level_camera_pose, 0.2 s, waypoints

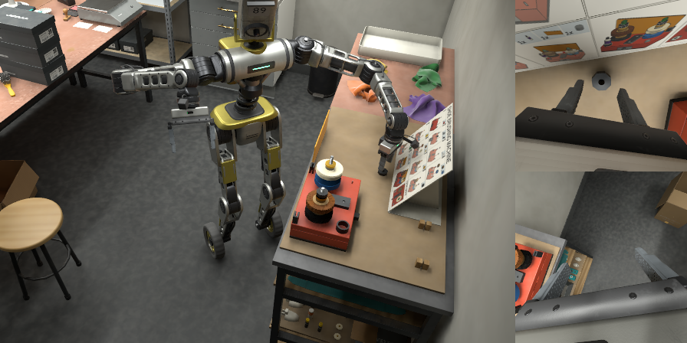R -170 881 1074, 11 82 -56, -98 0 -20, 110. L 552 1165 1348, 0 100 0, -65 0 -76, 58. Base. Camera 1232, 2 67 74, 100 -3 0
R458720518511582444402500480110 L638791587500600500435500424058 B500500500

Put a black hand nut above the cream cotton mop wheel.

L638792587500600500437500422058
